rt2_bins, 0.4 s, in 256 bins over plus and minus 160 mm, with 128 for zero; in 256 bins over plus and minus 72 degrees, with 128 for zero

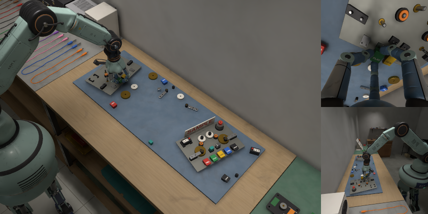R -71 -582 904, 0 -6 -100, 16 -98 6, 21, tips 0 -10 145, 19 10 146, -22 12 146. Base. Camera -1004 109 2085, 43 -47 -77, -72 -70 2

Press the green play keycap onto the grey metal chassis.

0 128 128 123 128 128 128 243 128 128 128 128 128 128 128 128 128 128 128 128
